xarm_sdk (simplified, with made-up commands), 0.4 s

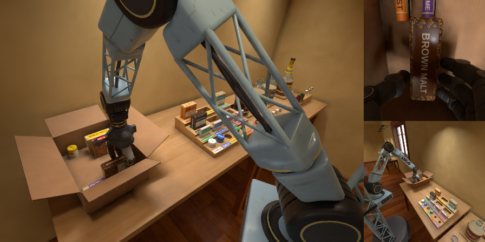R 665 -119 79, -1 0 -100, 90 -44 -1, 47, tips 0 -36 176, 30 34 178, 0 34 178, -30 35 178. Base. Camera 231 338 667, 32 -78 -54, -91 -40 5
arm.set_servo_cartesian([665.1, -119.2, 79.3, -179.6, 0.3, 64.0])
arm.set_gripper_position(263)
arm.move_thumb(0.0, -36.0, 175.8)
arm.move_index(30.3, 34.3, 178.2)
arm.move_middle(0.0, 34.5, 178.4)
arm.move_ring(-30.3, 35.1, 178.4)
base.move(0.0, 0.0, 0.0)

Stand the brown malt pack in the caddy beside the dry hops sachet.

arm.set_servo_cartesian([664.6, -118.8, 60.3, -179.6, 0.4, 64.0])
arm.set_gripper_position(264)
arm.move_thumb(0.0, -35.9, 175.9)
arm.move_index(30.3, 34.1, 178.2)
arm.move_middle(0.0, 34.2, 178.4)
arm.move_ring(-30.3, 34.9, 178.4)
